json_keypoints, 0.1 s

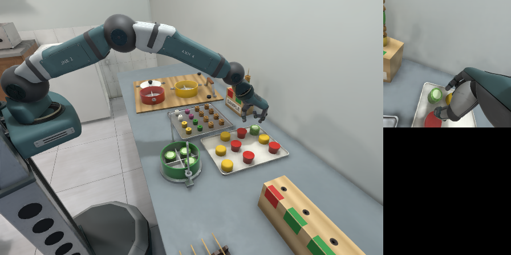R 673 -442 931, 6 12 -99, 67 -74 -5, 30, tips 15 15 124, 15 78 125, 6 43 74. Base. Camera 38 -767 1382, 55 60 -58, 73 -69 -2
{"arm": {"points": [665.9, -456.4, 1049.4, 656.2, -423.4, 931.7, 690.0, -460.4, 929.3], "thumb": [15.1, 15.2, 124.1], "index": [14.9, 77.7, 125.1], "middle": [6.1, 43.1, 73.8]}, "base": [0.0, 0.0, 0.000]}

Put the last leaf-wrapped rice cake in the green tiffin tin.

{"arm": {"points": [686.7, -461.3, 1034.9, 676.3, -429.1, 917.1, 710.8, -465.7, 914.8], "thumb": [15.3, 14.9, 124.1], "index": [15.0, 77.9, 125.1], "middle": [6.1, 43.1, 74.0]}}
